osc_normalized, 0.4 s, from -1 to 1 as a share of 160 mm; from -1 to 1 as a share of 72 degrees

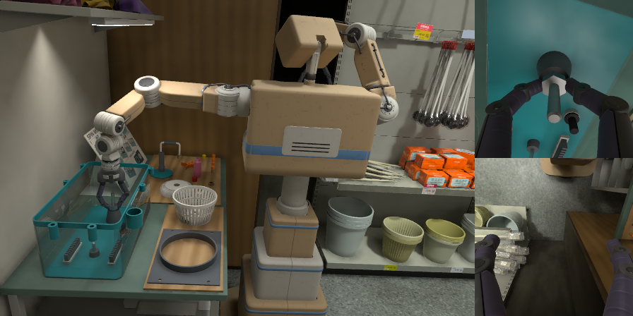R 390 -119 474, 0 0 -100, 0 100 0, 126, tips 0 -74 146, 0 74 147. L -66 677 68, 0 0 -100, 28 -96 0, 21, tips 0 19 146, 0 -18 147. Base. Camera -1168 314 711, 93 -6 -37, -4 -100 7

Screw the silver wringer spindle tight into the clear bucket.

[0.000, 0.000, 0.000, 0.000, 0.000, 0.000, -1.00, 0.000, 0.000, 0.000, 0.000, 0.000, 0.000, 0.000, 0.000, 0.000, 0.000, 0.000, -0.037, 0.63, 0.000, 0.154, 0.062, 0.000, -0.208, 0.100, 0.000, 0.000, 0.000]
